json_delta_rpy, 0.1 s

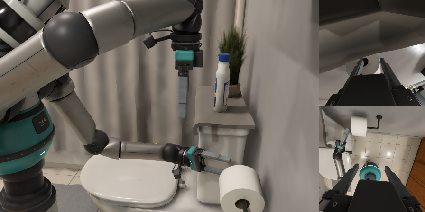R 447 14 500, 0 0 -100, 0 -100 0, 80. L 589 193 229, 88 -46 10, -21 -20 96, 51. Camera 478 -643 742, -13 93 -35, 99 14 0

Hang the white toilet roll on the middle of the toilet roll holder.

{"left": {"position": {"x": 4.4, "y": 1.6, "z": 0.6}, "rotation": {"roll": -0.3, "pitch": 0.4, "yaw": 2.5}, "grip": 0.58}}
